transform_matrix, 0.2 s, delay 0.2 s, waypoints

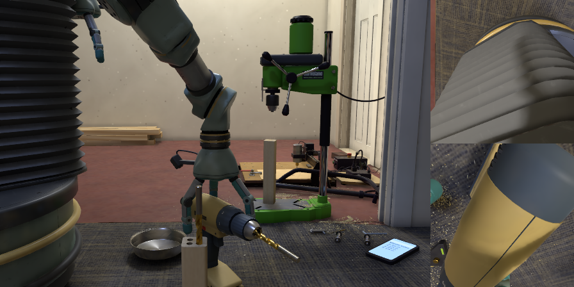R 390 -423 178, -1 -2 -100, 98 -18 0, 119, tips 0 -67 146, 58 34 146, -58 34 147. L 308 -56 517, 0 0 -100, 0 -100 0, 142, tips 0 82 147, 71 -41 147, -71 -41 147. Camera -153 -961 458, 70 70 -16, 70 -71 -1
right matrix: 0.176 0.984 -0.007 0.390 0.984 -0.176 -0.022 -0.423 -0.023 -0.003 -1.000 0.178; gripper: 0.119; thumb: 0.000 -0.067 0.146; index: 0.058 0.034 0.146; middle: -0.058 0.034 0.147
left matrix: 1.000 0.000 -0.002 0.308 0.000 -1.000 0.002 -0.056 -0.002 -0.002 -1.000 0.517; gripper: 0.142; thumb: 0.000 0.082 0.147; index: 0.071 -0.041 0.147; middle: -0.071 -0.041 0.147

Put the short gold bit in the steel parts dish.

right matrix: 0.175 0.984 -0.008 0.390 0.984 -0.175 -0.015 -0.423 -0.016 -0.005 -1.000 0.228; gripper: 0.120; thumb: 0.000 -0.068 0.147; index: 0.058 0.034 0.147; middle: -0.059 0.034 0.146
left matrix: 1.000 0.000 -0.001 0.308 0.000 -1.000 0.001 -0.056 -0.001 -0.001 -1.000 0.517
